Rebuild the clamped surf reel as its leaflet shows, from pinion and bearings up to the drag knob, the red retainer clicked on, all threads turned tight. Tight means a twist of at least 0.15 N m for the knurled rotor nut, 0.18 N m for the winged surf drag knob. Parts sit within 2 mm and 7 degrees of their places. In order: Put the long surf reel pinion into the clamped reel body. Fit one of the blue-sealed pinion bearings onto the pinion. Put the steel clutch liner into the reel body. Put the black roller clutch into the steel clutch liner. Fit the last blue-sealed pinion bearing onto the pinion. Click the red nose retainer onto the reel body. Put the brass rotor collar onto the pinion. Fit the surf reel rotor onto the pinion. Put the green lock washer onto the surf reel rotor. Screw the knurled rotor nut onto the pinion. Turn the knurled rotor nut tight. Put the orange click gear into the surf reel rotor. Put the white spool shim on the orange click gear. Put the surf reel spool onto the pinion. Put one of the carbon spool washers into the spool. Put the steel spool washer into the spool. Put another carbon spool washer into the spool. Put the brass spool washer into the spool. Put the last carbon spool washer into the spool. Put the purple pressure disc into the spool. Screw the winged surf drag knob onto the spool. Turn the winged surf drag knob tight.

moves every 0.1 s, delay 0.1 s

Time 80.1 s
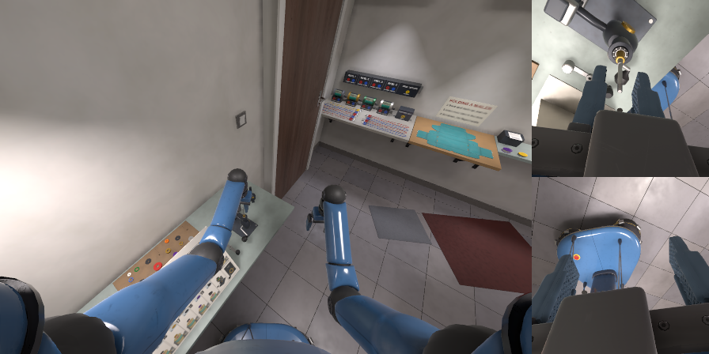C548 R557686346500600500600500498094e554653271 L470692375500600501598500481029e455639297

L483483496499499500500
L468493491499497500500
L455500487500494500500
L446508483500489500500
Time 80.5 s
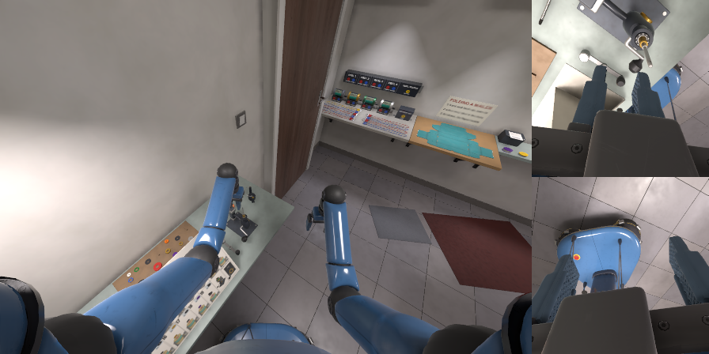C548 R557687346500600500600500498094e554653270 L460686372500600500599500485029e452641295

L441514482500485500500
L440518482500484500500
L441519483500484501500
L442519483500483501500
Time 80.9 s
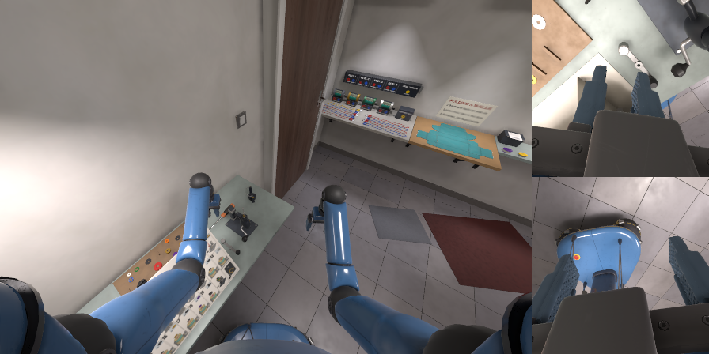C548 R557687346500600500600500498094e554653270 L434692365501600500600499507029e442646287

L442519482499483501500
L442520479499483501500
L443520477500483500500
L444519475501483500500
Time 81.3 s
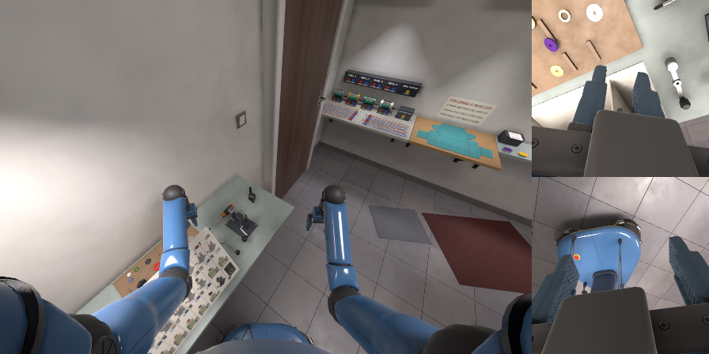C548 R557687346500600500600500498094e554653270 L408701356500600500594500533029e433649281

L446519472500483501500
L447519469500483501500
L449519467500483501500
L450519465500483501500
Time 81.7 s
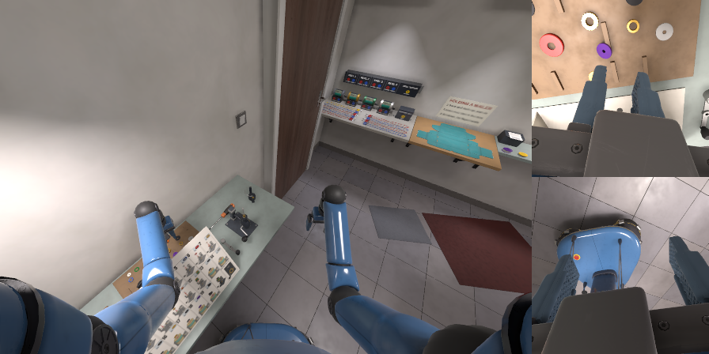C548 R557687346500600500600500498094e554653270 L383709343500600500582500557029e426650276

L451519463500484500500
L452518461500484500500
L453518460500483501500
L455519461499485501500
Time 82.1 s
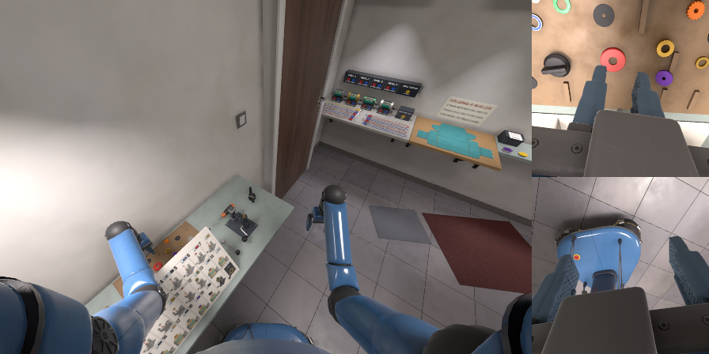C548 R557687346500600500600500498094e554653270 L362718326501600500565499576029e418650270

L458520463499489500500
L465521469500493500500
L474521477500496501500
L485518487
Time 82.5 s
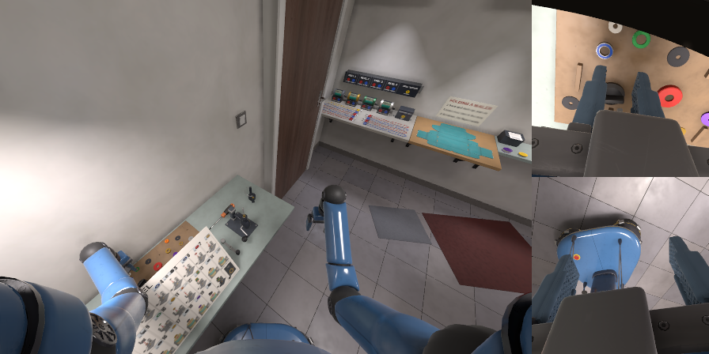C548 R557687346500600500600500498094e554653270 L345728311501600500553499585029e408646268

L493513495
L498506499
hold
L501500500
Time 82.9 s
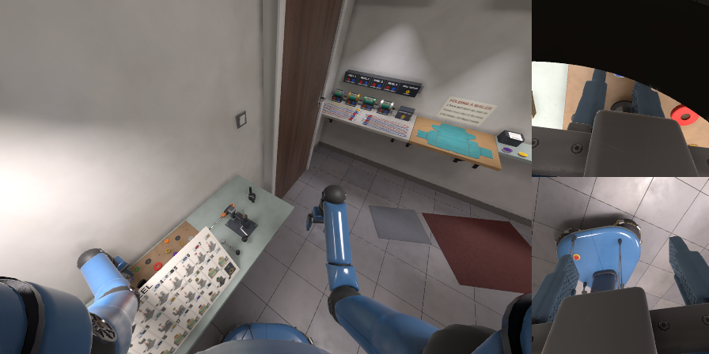C548 R557687346500600500600500498094e554653270 L341732309500600500552500585029e404644269

hold
hold
L500504500
L501508500
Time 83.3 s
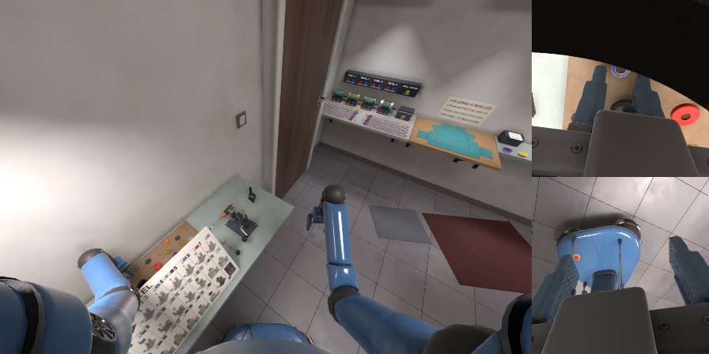C548 R557687346500600500600500498094e554653270 L341733309500600500552500585029e404644269

L501513500
L501517500
L500513500
L500507500
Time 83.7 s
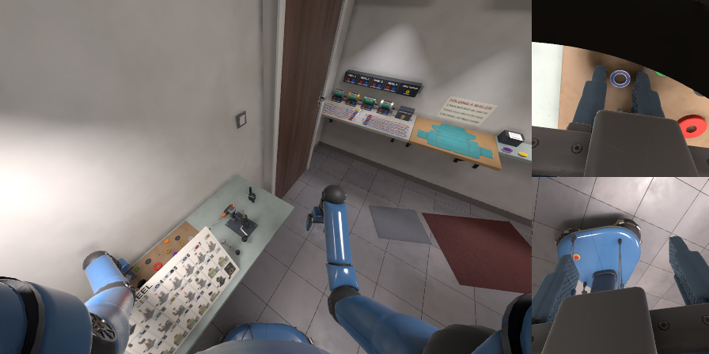C548 R557687346500600500600500498094e554653270 L342739309500600500552500585029e401642271

L500503500
hold
hold
hold
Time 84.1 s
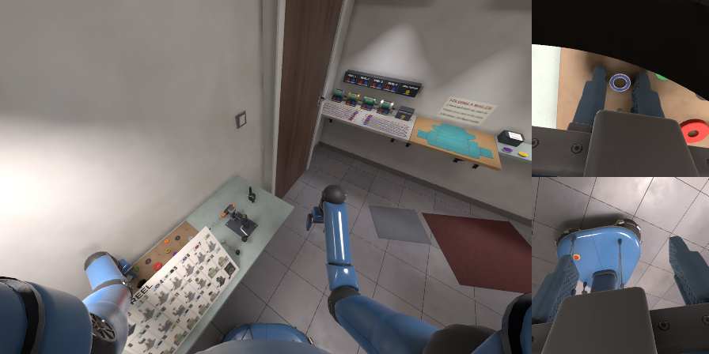C548 R557687346500600500600500498094e554653270 L342740309500600500552500585029e399640272

L501501500500500500482
hold
hold
hold
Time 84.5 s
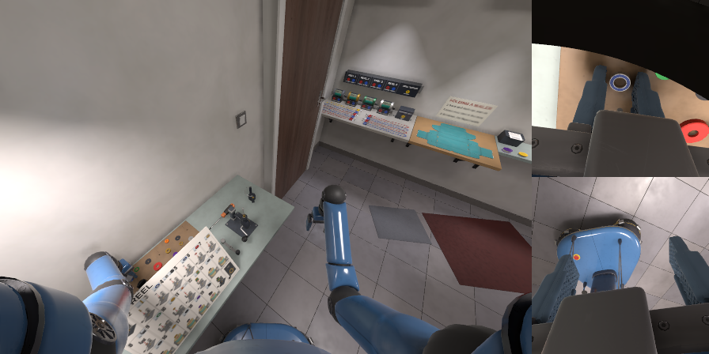C548 R557687346500600500600500498094e554653270 L342740309500600500552500585022e399640272

hold
hold
L500501499
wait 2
L500496500
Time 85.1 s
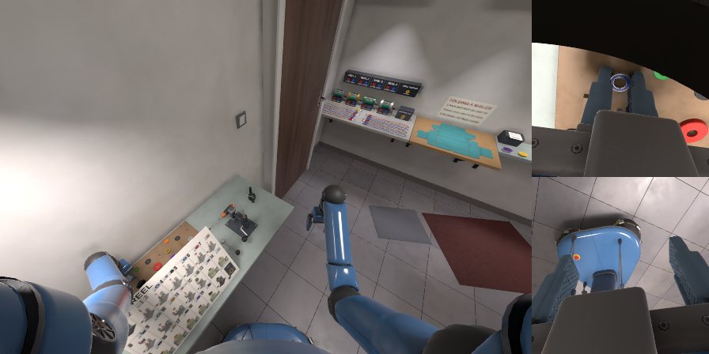C548 R557687346500600500600500498094e554653270 L342740309500600500552500585019e399640272

L500489500
L501477501
L506467503500501500500
L516460510500504500500
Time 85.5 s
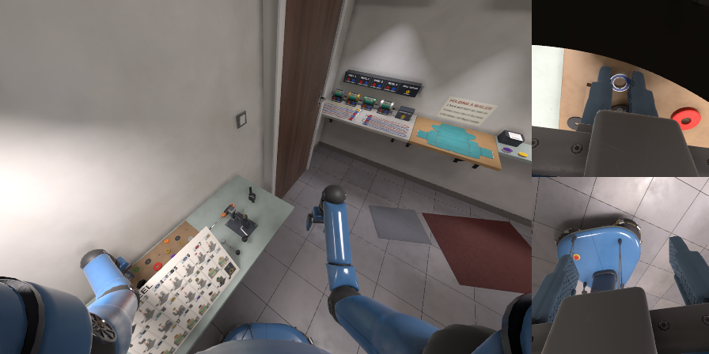C548 R558687346500600500600500498094e554653270 L343733309500600500552500585019e404644269

L526458517500508499500
L537465524500512499500
L545474530500515500500
L549480533500516500500
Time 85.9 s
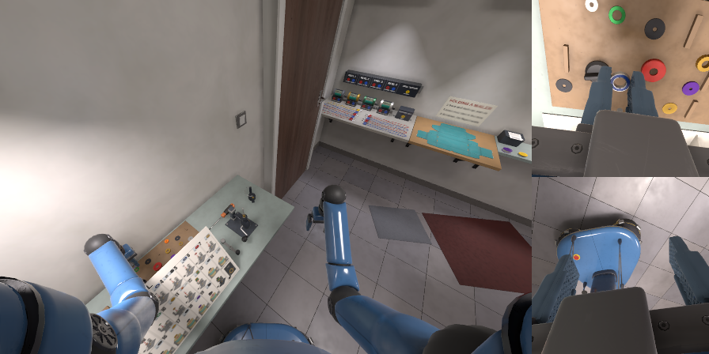C548 R557687346500600500600500498094e554653270 L355717318500600500564500577019e415650266

L550483534500516499500
L550484534500517499500
L550484533500517499500
L551484532500517499500
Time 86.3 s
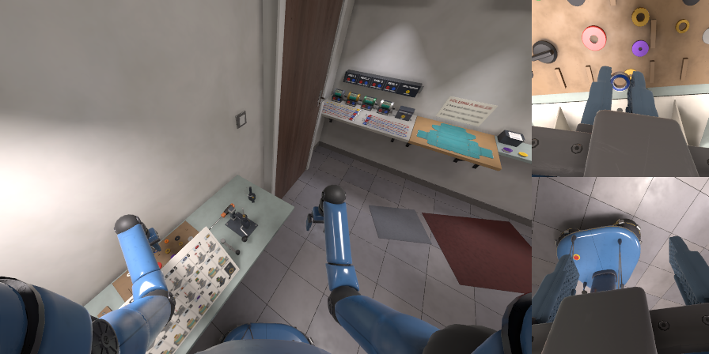C548 R557687346500600500600500498094e554653270 L377709333500600500581500559019e424652268

L552483531500517500500
L553483530500517500500
L552483528500517499500
L552482527501517499500
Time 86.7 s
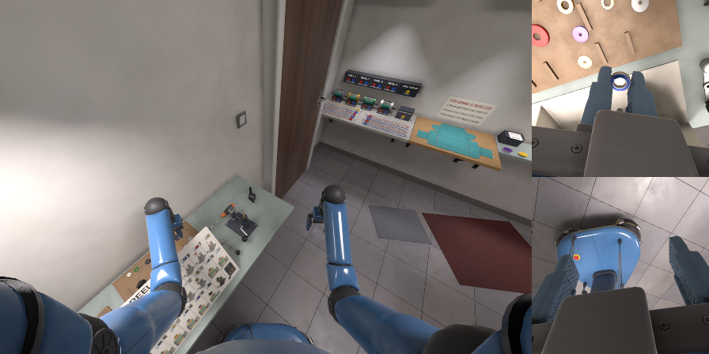C548 R557687346500600500600500498094e554653270 L401701346499600500593501536019e431652272

L553482526500517499500
L554482524500516499500
L555481523500516500500
L554481522500517500500
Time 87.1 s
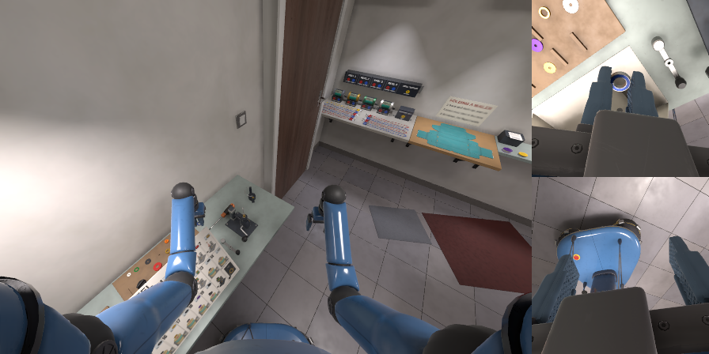C548 R557687346500600500600500498094e554653270 L425693357500600500599500511019e437650279

L554481522500516499500
L555484521500514499500
L555486521500512500500
L552491521501508500500
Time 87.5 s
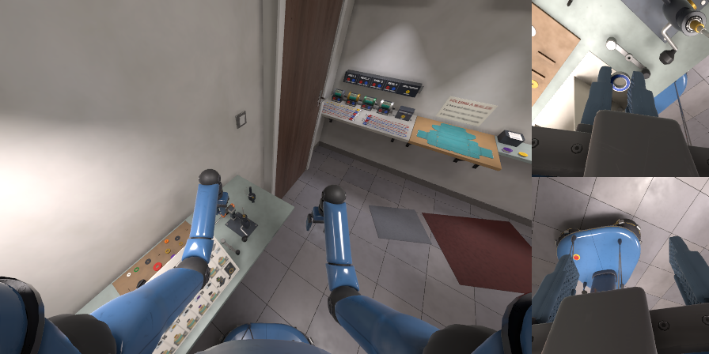C548 R557687346500600500600500498094e554653270 L449686367500600499599500487019e445646288

L548497519501504499500
L538504514500502499500
L526509510
L513519505
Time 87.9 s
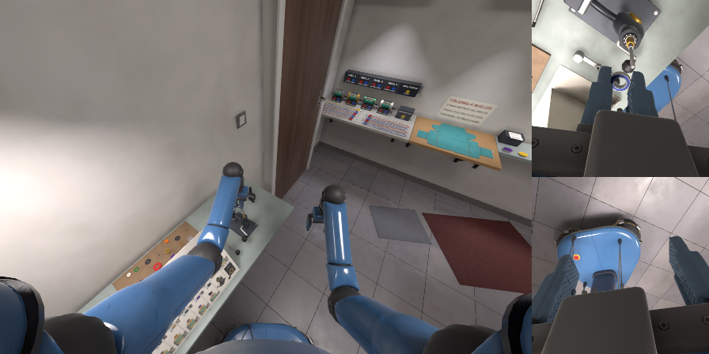C548 R557687346500600500600500498094e554653270 L468686374500600500598500481019e454640296

L504528502
L499533500
L499532499
L500524499
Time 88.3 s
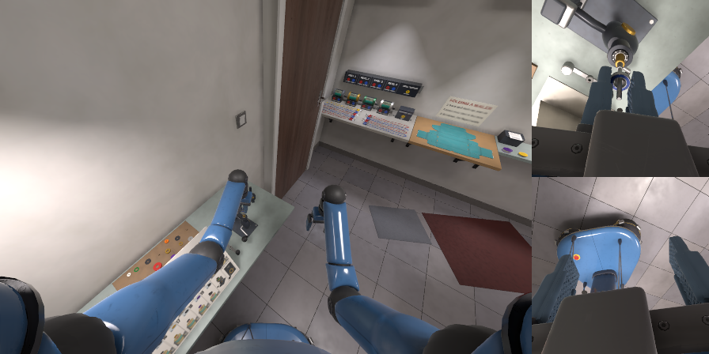C548 R557687346500600500600500498094e554653270 L471698375500600500598500481019e456639297

L500514500
L500505500
hold
hold
